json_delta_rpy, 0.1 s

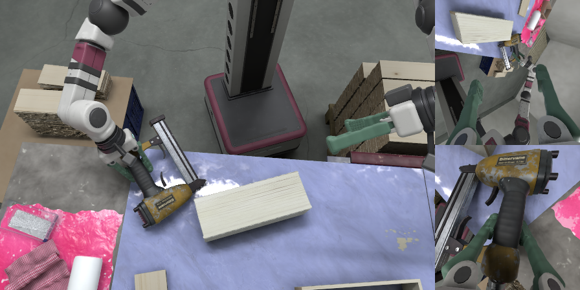R 376 -503 51, 38 26 -89, 24 -95 -18, 33. L 525 -105 345, -19 -69 -69, 39 -70 60, 100. Camera 697 -394 885, -37 12 -92, 28 96 1

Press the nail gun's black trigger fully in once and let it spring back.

{"right": {"position": {"x": 0.3, "y": 0.6, "z": -8.1}, "grip": 0.00}}
